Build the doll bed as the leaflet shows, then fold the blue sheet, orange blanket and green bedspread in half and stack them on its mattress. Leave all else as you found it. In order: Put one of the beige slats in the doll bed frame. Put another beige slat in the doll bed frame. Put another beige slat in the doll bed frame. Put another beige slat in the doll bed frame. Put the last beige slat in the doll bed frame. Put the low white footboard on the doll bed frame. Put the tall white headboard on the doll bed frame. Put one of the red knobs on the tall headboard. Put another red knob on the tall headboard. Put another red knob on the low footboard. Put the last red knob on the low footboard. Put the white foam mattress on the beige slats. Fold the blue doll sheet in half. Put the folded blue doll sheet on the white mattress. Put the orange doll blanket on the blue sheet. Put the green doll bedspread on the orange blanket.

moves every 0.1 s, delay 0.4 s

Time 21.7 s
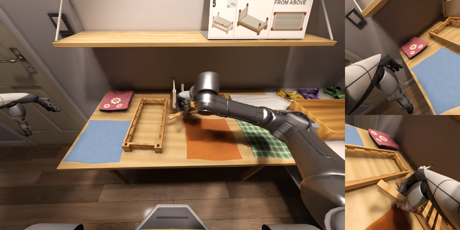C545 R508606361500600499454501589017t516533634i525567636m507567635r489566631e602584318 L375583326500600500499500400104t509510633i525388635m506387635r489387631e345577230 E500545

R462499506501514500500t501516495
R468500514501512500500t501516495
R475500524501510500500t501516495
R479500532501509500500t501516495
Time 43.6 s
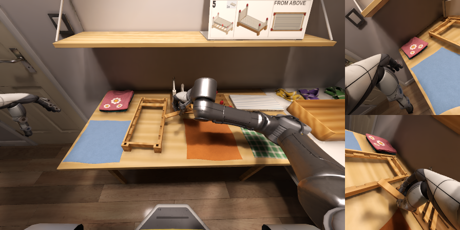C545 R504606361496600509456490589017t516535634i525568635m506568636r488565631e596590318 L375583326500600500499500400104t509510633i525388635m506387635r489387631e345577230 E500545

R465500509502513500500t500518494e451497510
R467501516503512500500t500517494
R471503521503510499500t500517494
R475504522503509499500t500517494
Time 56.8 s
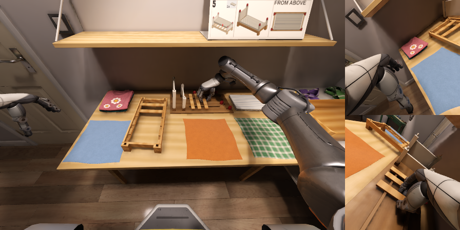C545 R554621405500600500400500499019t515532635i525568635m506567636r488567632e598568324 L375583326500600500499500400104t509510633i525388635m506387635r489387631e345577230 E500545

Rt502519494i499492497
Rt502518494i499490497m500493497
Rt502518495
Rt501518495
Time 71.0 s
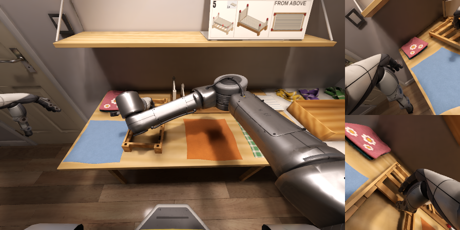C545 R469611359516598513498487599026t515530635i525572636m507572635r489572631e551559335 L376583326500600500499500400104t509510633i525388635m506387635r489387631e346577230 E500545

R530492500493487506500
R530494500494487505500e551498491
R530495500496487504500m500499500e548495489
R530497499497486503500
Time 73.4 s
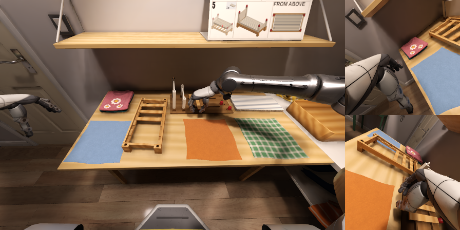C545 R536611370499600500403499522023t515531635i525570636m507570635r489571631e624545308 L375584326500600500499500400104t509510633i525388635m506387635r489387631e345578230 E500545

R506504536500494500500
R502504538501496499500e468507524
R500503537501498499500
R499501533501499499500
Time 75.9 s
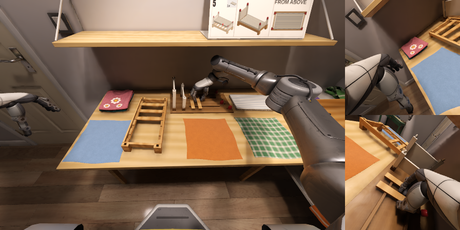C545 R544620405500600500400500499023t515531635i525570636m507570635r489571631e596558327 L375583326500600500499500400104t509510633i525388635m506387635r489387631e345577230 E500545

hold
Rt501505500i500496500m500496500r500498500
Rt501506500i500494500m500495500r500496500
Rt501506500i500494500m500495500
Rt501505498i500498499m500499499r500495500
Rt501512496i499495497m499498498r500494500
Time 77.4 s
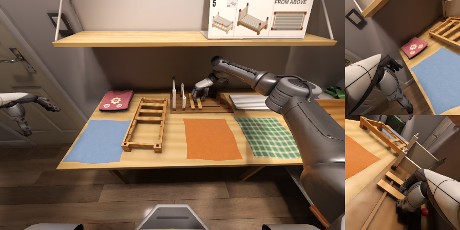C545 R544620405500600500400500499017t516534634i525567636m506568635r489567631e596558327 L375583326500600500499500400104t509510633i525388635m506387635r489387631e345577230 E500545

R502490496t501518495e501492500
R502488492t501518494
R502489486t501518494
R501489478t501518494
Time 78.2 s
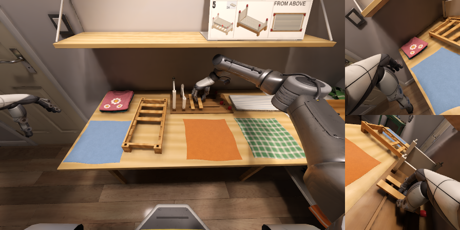C545 R544616400500600500400500499017t516534634i525567635m506567635r489567631e604554323 L375584326500600500499500400104t509510633i525388635m506387635r489387631e346577230 E500545

R496493466499503500500t500518494m500496498e520489484
R493494470499506500500t500518494
R488494476499510500500t500518494
R484496480499513499500t500517495
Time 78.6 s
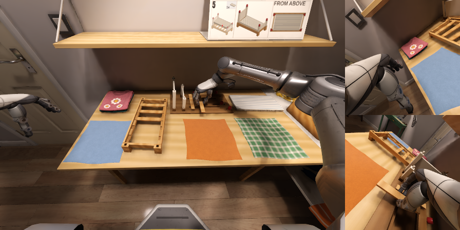C545 R544612386500600501400500500017t516534634i525567635m506567635r489567631e616550315 L375584326500600500499500400104t509510633i525388635m506387635r489387631e345577230 E500545

R481496482499515499500t500517495m500496499
R480496482499515499500t500517495
R480495482500515499500t500517494
R481496482500516499500t500517494
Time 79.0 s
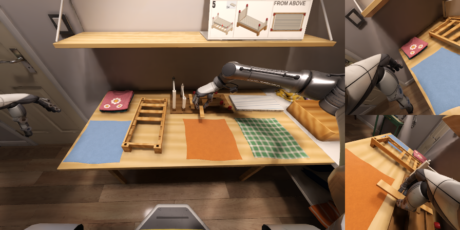C545 R539610374501600500401501511017t516534634i525567635m506568635r489567631e622544310 L375584326500600500499500400104t509510633i525388635m506387635r489387631e345577230 E500545

R481496482499516499500t500517494
R480497482499515499500t500517495e494497505
R480496483499515499500t500517495
R480496484499516499500t500517495
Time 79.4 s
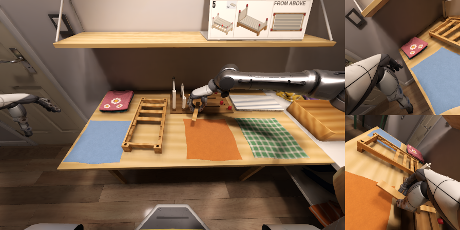C545 R530609366503600499406504534017t516534634i525567635m507568635r489567631e622540309 L375584326500600500499500400104t509510633i525388635m506387635r489387631e345577230 E500545

R479497484499516499500t500517495
R477497486499516499500t500517495
R475497488499515499500t500517495
R474498490499515499500t500517495
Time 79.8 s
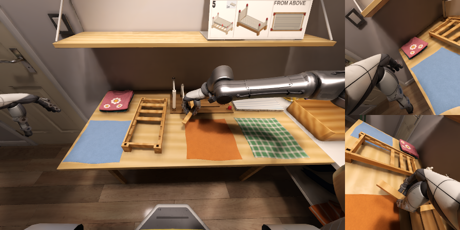C545 R521607359505600496417506555017t516534634i525567635m507568635r489567631e619540312 L375583326500600500499500400104t509510633i525388635m506387635r489387631e345577230 E500545

R473499492499516499500t500517495
R472499493499516499500t499517495
R472499493498515500500t499517495e466501518
R472499493498515500500t499517495
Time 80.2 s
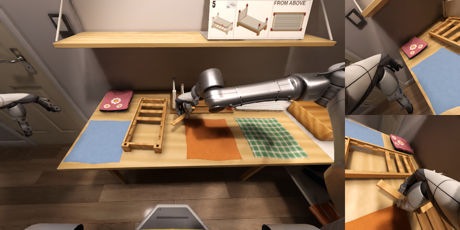C545 R511606354506600493432509573017t516534634i525567635m507568635r489567631e610543319 L375583326500600500499500400104t509510633i525388635m506387635r489387631e345577230 E500545

R472499492499515499500t499517495
R472498493499515499500t499517495
R472499493498515499500t499517495
R472499492498515499500t499517495
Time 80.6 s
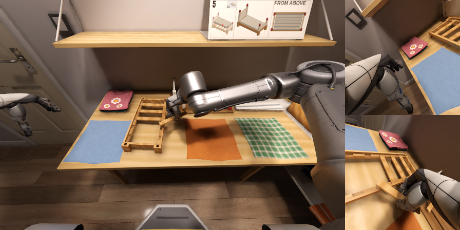C545 R498606351504599489452511587017t516534634i525567635m507568635r489567631e596544327 L376583326500600500499500400104t509510633i525388635m506387635r489387631e345577230 E500545

R471500492499516500500t499517495
R470501492500515501500t499517495e456500506
R469502492500514501500t499517495
R472504493500512501500t499517495r500497499
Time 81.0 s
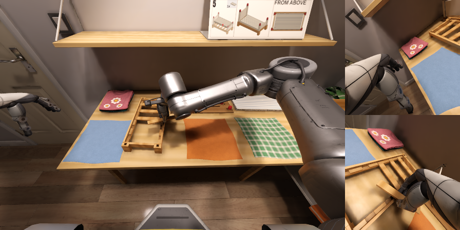C545 R485605348503599486474515595017t516534634i525567635m507568635r489567631e578544333 L376583326500600500499500400104t509510633i525388635m506387635r489387631e346577230 E500545

R479505495501509502500t499517495
R488506496501505502500t499517495
R495504497500502501500t499517495
R500502499t499517495
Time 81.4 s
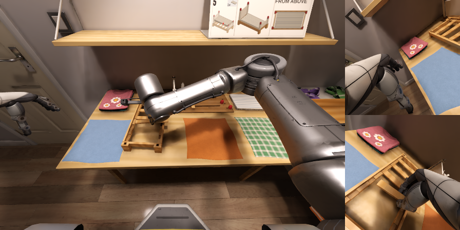C545 R471605345499599484496516599017t516534634i525567635m507568635r489567631e561543335 L376582326500600500499500400104t509510633i525388635m506387635r489387631e346576231 E500545

R501501499t499517495
Rt499517495
Rt499517495
Rt499517495
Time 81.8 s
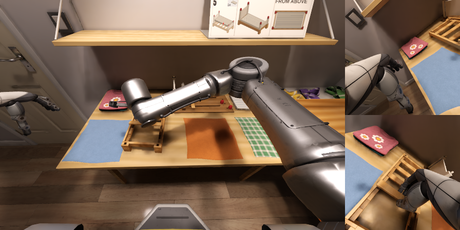C545 R466608344496599485503515599017t516534634i525567635m507567635r489567631e557546335 L376582326500600500499500400104t509510633i525388635m506387635r489387631e346576231 E500545

Rt499517495
R501501499501501501500t498517495
R501503499t498517495
R501504499500501501500t498517495
R501503499500501501500t498517495
R502502499t498517495
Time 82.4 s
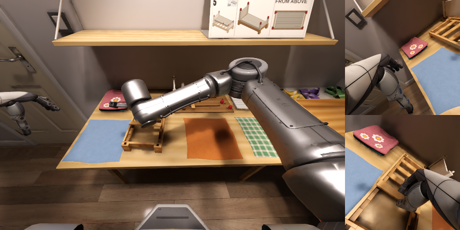C545 R466608344496599485503515599017t516534634i525567635m507567635r489567631e557546335 L376582326500600500499500400104t509510633i525388635m506387635r489387631e346576231 E500545

R502501499t498517495
R503501499t498517495
R503501499t498517495
R502502499500500499500t498517495
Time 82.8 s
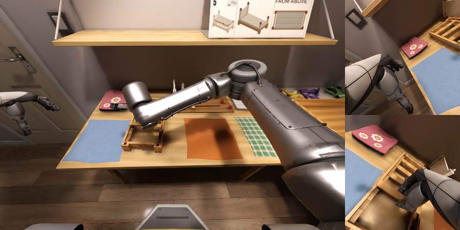C545 R466610344495599486504515599017t516534634i525567635m507567635r489567631e557548335 L376582326500600500499500400104t509510633i525388635m506387635r489387631e346576231 E500545

R500503499500500498500t498517495
R500504499500500497500t498517495
R500504499t498517495
R501503499500499499500t498517494
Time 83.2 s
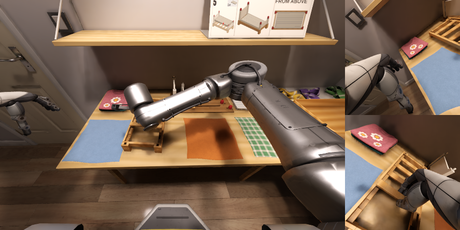C545 R467611344495599486504515599017t516534634i525567635m507567635r489567631e558548335 L376582326500600500499500400104t509510633i525388635m506387635r489387631e345576231 E500545

R501503500501499499500t498517494
R501502500501500499500t498517494
R501501500501500499500t498517495
R501501501t498517495
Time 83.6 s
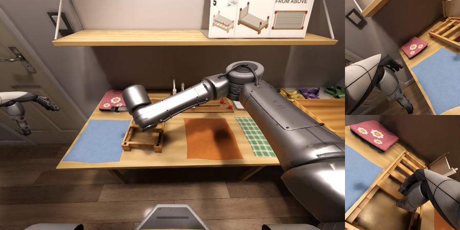C545 R467613344498599485504515599017t516534634i525567635m507567635r489567631e556549335 L376582326500600500499500400104t509510633i525388635m506387635r489387631e346576231 E500545

R501501501503500500500t498517495
R501501500506500500500t498517495
R501501498508500500500t498517495
R500501497508500500500t498517495
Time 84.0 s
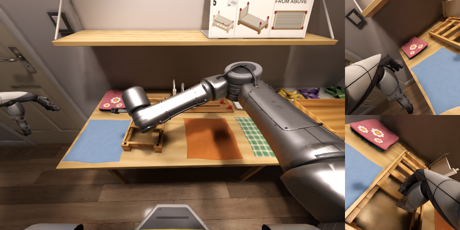C545 R467614344500599486504514599017t516534634i525567635m507567635r489567631e555549336 L376582326500600500499500400104t509510633i525388635m506387635r489387631e346576231 E500545

R500500497506500500500t497517494
Rt497517495
Rt497517495
Rt497517495
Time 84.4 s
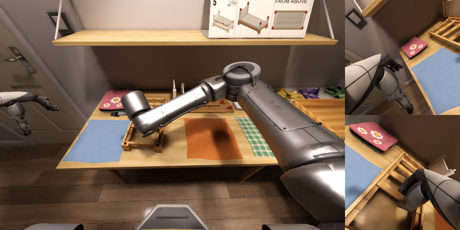C545 R467615345500600495504505600017t516534634i525567635m507567635r489566631e553549335 L376582326500600500499500400104t509510633i525388635m506387635r489387631e346576231 E500545

Rt497517495
Rt498509498i499495499m500498500r500499499
Rt500500499i500499500m500499500r500499500
Rt500499500i500501500m500501500r500501500
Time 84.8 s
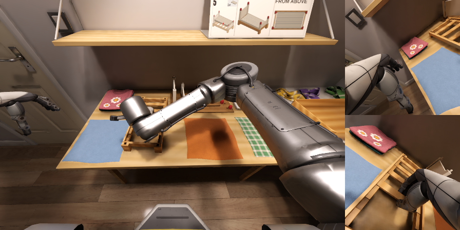C545 R467615345500600499504501600018t516533634i525567636m507567635r489567631e553549335 L376582326500600500499500400104t509510633i525388635m506387635r489387631e346576231 E500545

hold
Rt500499500i500501500m500502500r500502500
Ri500501500r500502500
Rt500498500i500503500m500503500r500503500
hold
Rr500502500
hold
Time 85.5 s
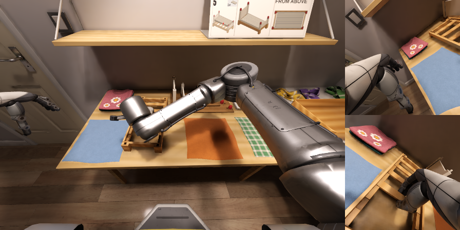C545 R467615345500600499504501600022t515531634i525569636m507569635r489568631e553549335 L376582326500600500499500400104t509510633i525388635m506387635r489387631e346576231 E500545

Rr500501500
hold
R501498500
R501497500
R501495499
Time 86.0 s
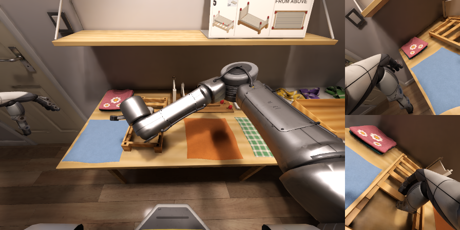C545 R467615345500600499504501600026t515530634i525571636m507572635r488572631e553549335 L376582326500600500499500400104t509510633i525388635m506387635r489387631e346576231 E500545

R501492499
R501490499
R501488499
R501490499e498491499
R501495498
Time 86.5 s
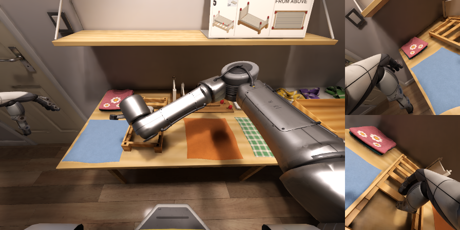C545 R467613345500600499504501600026t515530634i525572636m507572635r488572631e553548335 L376582326500600500499500400104t509510633i525388635m506387635r489387631e346576231 E500545

hold
hold
hold
hold
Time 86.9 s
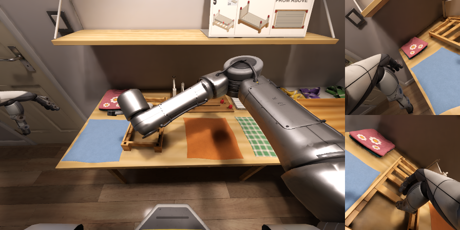C545 R467608345500600499504501600026t515530634i525572636m507572635r488572631e553544335 L376580326500600500499500400104t509510633i525388635m506387635r489387631e345575231 E500545

R507498500500497500500
R514496500500494500500
R522493499501491500500
R528492499501487500500
R532492500500485501500
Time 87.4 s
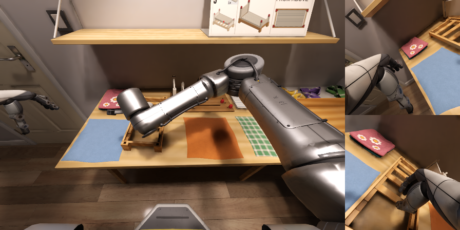C545 R467608345500600499503501600026t515530634i525572636m507572635r488572631e555543335 L376580326500600500499500400104t509510633i525388635m506387635r489387631e345575231 E500545

R534493501500484501500e550494492
R534494502500484500500
R532496504500484500500
R531499507500484500500
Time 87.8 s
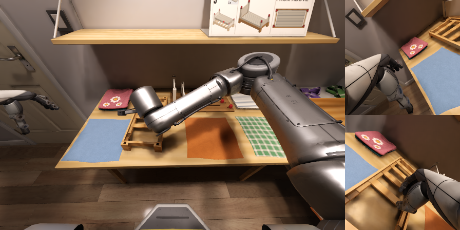C545 R477605345501600500487500599026t515530634i525572636m507572635r488572631e571542334 L376580326500600500499500400104t509510633i525388635m506387635r489387631e345575231 E500545

R530501508500484500500
R530501509500484500500
R530501509500484500500t500501500i500499500m500499500e537494480
R530500509500484501500
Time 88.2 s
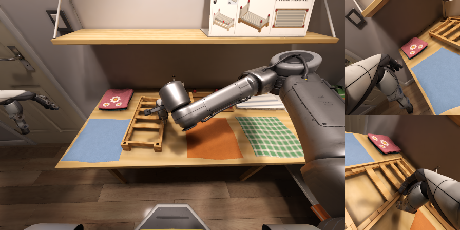C545 R491604346500600501463500593026t515530634i525572636m507572635r488572631e592540328 L376580326500600500499500400104t509510633i525388635m506387635r489387631e345575231 E500545

R530500509500484501500
R530501509500484500500
R529501509500484500500
R528502510499484500500
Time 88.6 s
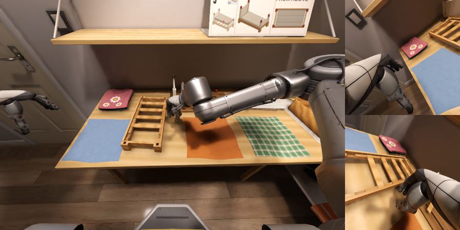C545 R504605350500600501441499580025t515530634i525571636m507571635r488572631e609539319 L376581326500600500499500400104t509510633i525388635m506387635r489387631e345575231 E500545

R527503512499484500500
R524504514500483500500
R521504516500484500500
R520504518500484499500
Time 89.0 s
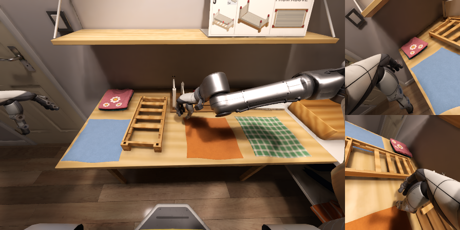C545 R517605355500600501423499563024t515530634i525571636m507571635r488572631e620534310 L375581326500600500499500400104t509510633i525388635m506387635r489387631e345575231 E500545

R520505518501484499500e494494503
R519505517501484500500e496505505
R519505517500484500500e497515507
R519505518500484500500
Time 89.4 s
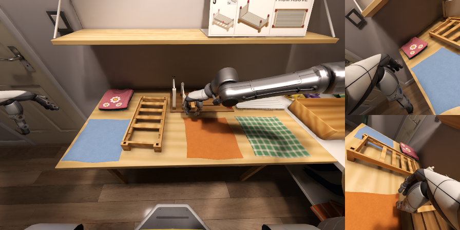C545 R527607362499600500409500543024t515530634i525571636m507571635r488572631e621528308 L375581326500600500499500400104t509510633i525388635m506387635r489387631e345575231 E500545

R516505520500484500500
R512504525500487500500
R508504530500491499500
R503503536500494499500e473516522
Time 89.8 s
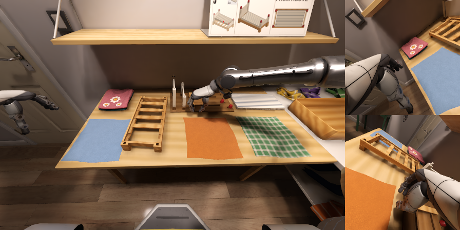C545 R535610370499600500402499519024t515530634i525571636m507571635r488572631e620533310 L375580326500600500499500400104t509510633i525388635m506387635r489387631e345575231 E500545

R499502539e467513525
R496501537501499500500e467511522
R494501533501499499500
R491501526
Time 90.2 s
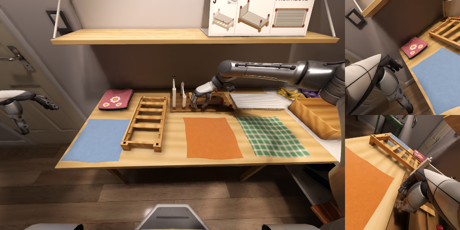C545 R540612382499600500400499502024t515530634i525571636m507571635r488572631e612541317 L375580326500600500499500400104t509510633i525388635m506387635r489387631e345575231 E500545

R489501520
R490502514501500500500
R493503510
R496503506
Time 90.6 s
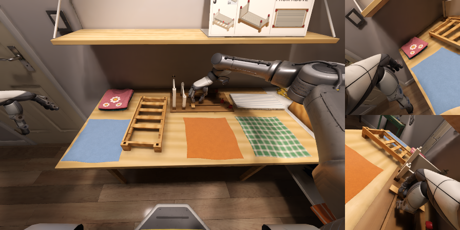C545 R537613398499600499400499499024t515530634i525571636m507571635r488572631e598546326 L375581326500600500499500400104t509510633i525388635m506387635r489387631e345575231 E500545

R499502502
R500501499
hold
hold
